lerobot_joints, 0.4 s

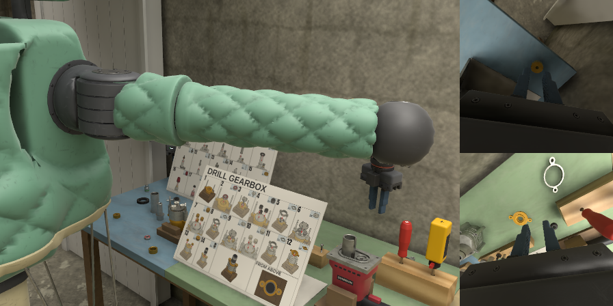R joints 88 72 -104 94 88 -73 45, 735 -604 182, 0 1 -100, -40 -92 0, 25. L joints 69 39 -86 72 -103 75 -39, 912 313 50, 0 0 -100, 96 28 0, 25. Torso joints 746. Base. Camera -545 -955 762, 78 53 -32, 57 -82 1
{"right_j1.pos": 87.9, "right_j2.pos": 72.5, "right_j3.pos": -104.4, "right_j4.pos": 94.1, "right_j5.pos": 88.2, "right_j6.pos": -73.2, "right_j7.pos": 45.4, "right_grip.pos": 22, "left_j1.pos": 68.7, "left_j2.pos": 39.1, "left_j3.pos": -86.3, "left_j4.pos": 72.1, "left_j5.pos": -103.3, "left_j6.pos": 75.3, "left_j7.pos": -39.3, "left_grip.pos": 22, "t1.pos": 746.5, "forward.pos": 0.0, "left.pos": 0.0, "turn_left.pos": 0.0}

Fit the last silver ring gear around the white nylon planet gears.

{"right_j1.pos": 85.4, "right_j2.pos": 69.8, "right_j3.pos": -106.1, "right_j4.pos": 81.3, "right_j5.pos": 91.5, "right_j6.pos": -68.8, "right_j7.pos": 38.0, "right_grip.pos": 22, "left_j1.pos": 68.9, "left_j2.pos": 39.2, "left_j3.pos": -86.3, "left_j4.pos": 72.4, "left_j5.pos": -103.2, "left_j6.pos": 75.5, "left_j7.pos": -39.2, "left_grip.pos": 22, "t1.pos": 743.1, "forward.pos": -0.1, "left.pos": 0.0, "turn_left.pos": 0.0}
